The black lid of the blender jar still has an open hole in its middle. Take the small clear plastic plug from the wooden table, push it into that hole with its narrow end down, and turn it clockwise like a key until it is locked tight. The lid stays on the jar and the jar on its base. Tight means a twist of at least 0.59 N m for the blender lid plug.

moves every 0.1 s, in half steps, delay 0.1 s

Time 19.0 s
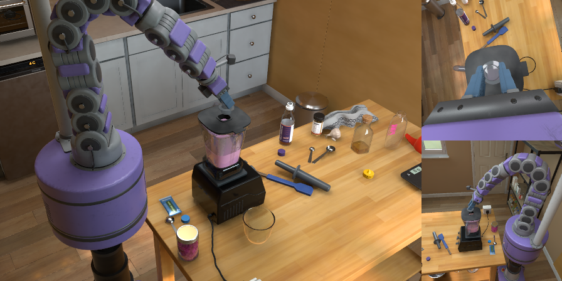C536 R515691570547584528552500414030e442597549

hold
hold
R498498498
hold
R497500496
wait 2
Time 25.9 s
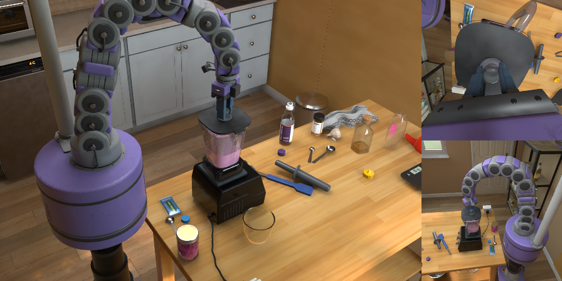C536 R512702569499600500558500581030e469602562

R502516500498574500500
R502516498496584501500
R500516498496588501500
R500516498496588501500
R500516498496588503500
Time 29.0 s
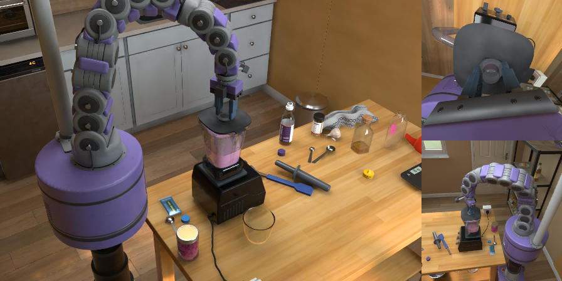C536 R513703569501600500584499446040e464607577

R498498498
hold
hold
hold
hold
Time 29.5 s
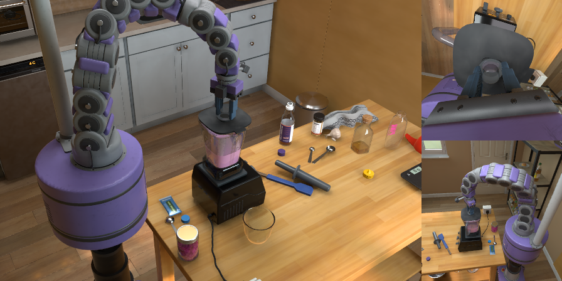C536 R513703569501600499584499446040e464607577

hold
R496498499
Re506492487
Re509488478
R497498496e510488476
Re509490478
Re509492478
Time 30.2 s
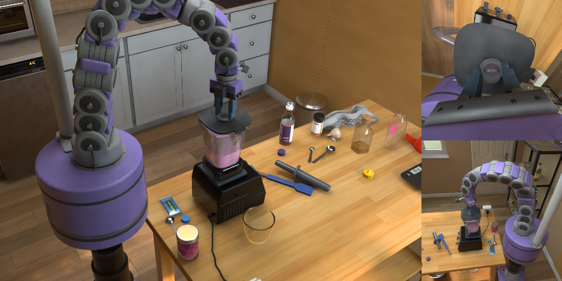C536 R513703569501600499584499446040e465605573

R498490498500500500540e505488479
R498474498500500500540e495484483
R493456495501500496540
R485442494502500489540
R477432494503500483536
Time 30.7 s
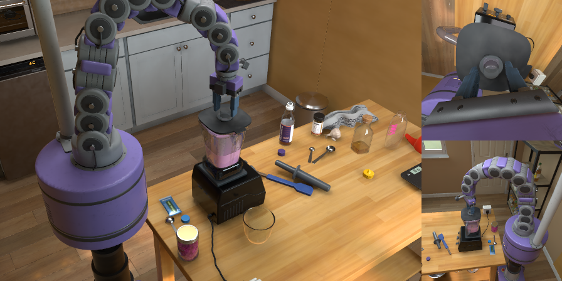C536 R513699569501600500584499446054e463601568

R470430493506500477500
R466438491508500472500
R464446492507500470500
R468454491506502473500
R470462493504502477500
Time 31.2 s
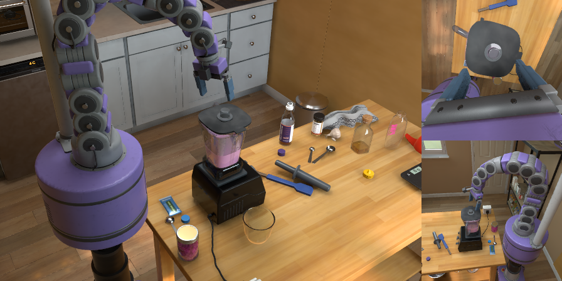C536 R505681567525597506582482446094e438592562

R476470492503500479500
R481476493503500483500e446496478
R485486494502500489500e468496479
hold
hold
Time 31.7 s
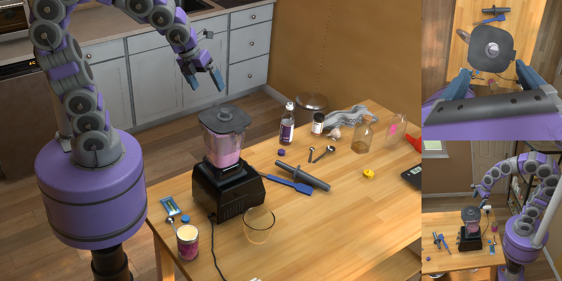C536 R499675566541591509578471444094e421590557

hold
hold
hold
hold
R501496496
hold
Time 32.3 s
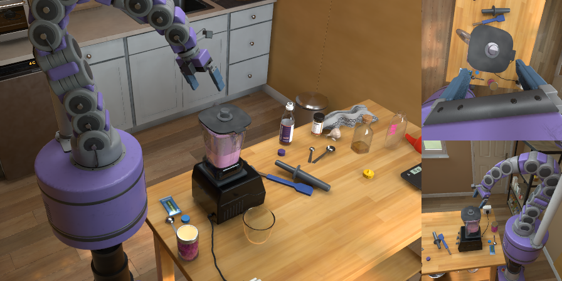C536 R499674566541591509577470444094e421590557

hold
hold
hold
hold
hold
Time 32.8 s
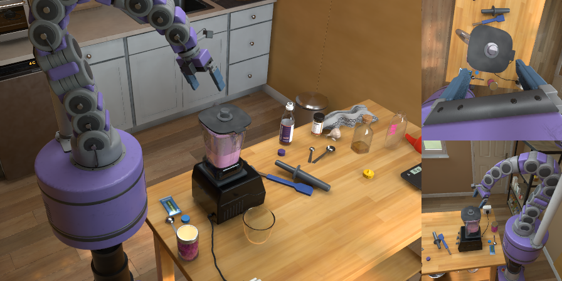C536 R499674566541591509577470444094e421590556

hold
hold
hold
hold
hold
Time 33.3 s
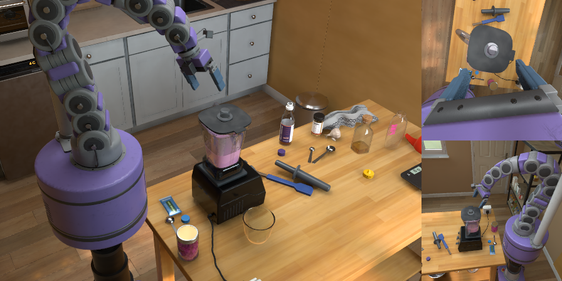C536 R499674566541591509577470444094e421590556

done
